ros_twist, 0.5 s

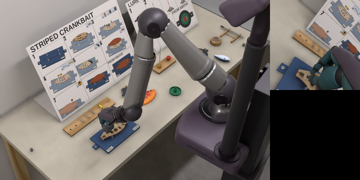R 433 206 59, 7 -1 -100, 99 -13 7, 0, tips 15 38 125, 17 55 126, 6 44 67, -10 41 60, -21 41 55. Base. Camera -303 1023 1408, 41 -57 -71, -80 -59 1

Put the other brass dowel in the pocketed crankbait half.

twist: {linear: {x: 0.002, y: 0.001, z: -0.006}, angular: {x: 0.07, y: 0.04, z: 0.00}}
gripper: {position: 0.000}
thumb: {thumb_x: 0.000, thumb_y: 0.000, thumb_z: 0.000}
index: {index_x: 0.000, index_y: 0.000, index_z: 0.000}
middle: {middle_x: 0.000, middle_y: 0.000, middle_z: 0.000}
ring: {ring_x: 0.000, ring_y: 0.000, ring_z: 0.000}
little: {little_x: 0.000, little_y: 0.000, little_z: 0.000}
cmd_vel: {linear: {x: 0.000, y: 0.000}, angular: {z: 0.000}}
